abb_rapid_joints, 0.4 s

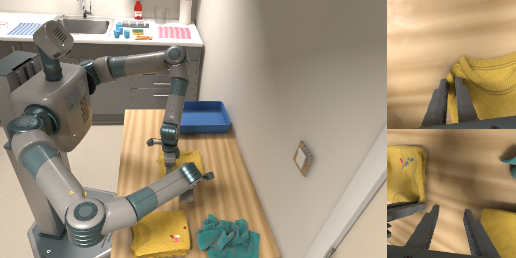R joints 87 43 -90 94 -69 72 31, 612 -148 881, -13 45 -88, 25 -85 -47, 47. L joints 109 9 -128 108 -82 47 107, 526 -12 802, 2 -8 -100, -28 96 -9, 15. Torso joints 631. Base. Camera 704 -914 1798, -7 79 -61, 98 16 8
T_ROB_R: MoveAbsJ [86.5,42.8,-89.8,94.2,-69.1,72.4,30.8], vmax, fine, tool0;
T_ROB_R: g_MoveTo 47.1;
T_ROB_L: MoveAbsJ [108.9,8.7,-128.1,108.0,-82.2,47.1,107.3], vmax, fine, tool0;
T_ROB_L: g_MoveTo 14.8;
Set_torso [630.5];
Set_base [0.0,0.0,0.0];

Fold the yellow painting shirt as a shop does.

T_ROB_L: MoveAbsJ [109.0,9.4,-128.5,108.9,-82.9,46.7,107.6], vmax, fine, tool0;
T_ROB_L: g_MoveTo 3.4;
